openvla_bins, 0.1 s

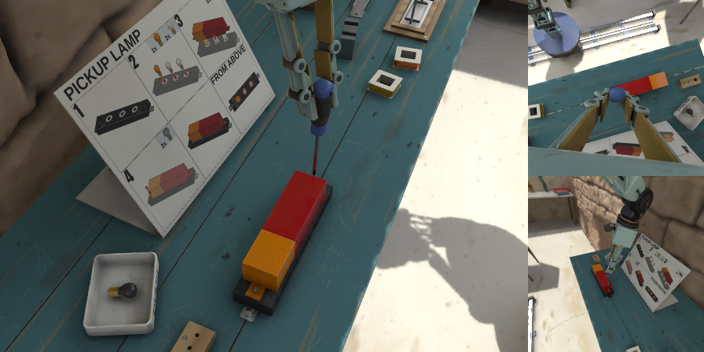R 82 -121 881, 17 81 57, -76 47 -44, 32. Camera 801, 0 -67 -75

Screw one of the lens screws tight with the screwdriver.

128 130 131 128 128 128 33
